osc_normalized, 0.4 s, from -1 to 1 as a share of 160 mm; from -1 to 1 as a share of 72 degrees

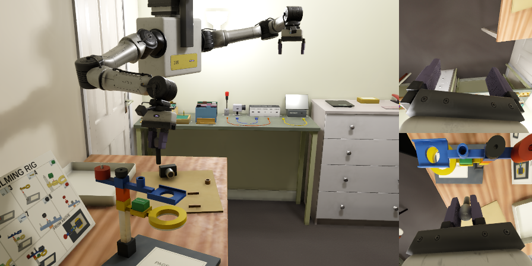R 478 -625 353, 11 -30 -95, -94 -35 0, 22. L 522 280 592, 4 -7 -100, -97 -25 -2, 94. Base. Camera 1199 -1383 691, -57 77 -28, 81 59 0

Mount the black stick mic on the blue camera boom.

[0.119, -0.499, 0.077, -0.001, -0.004, -0.115, 0.67, 0.000, 0.000, 0.000, 0.000, 0.000, 0.000, -1.00, 0.000, 0.000, 0.000]
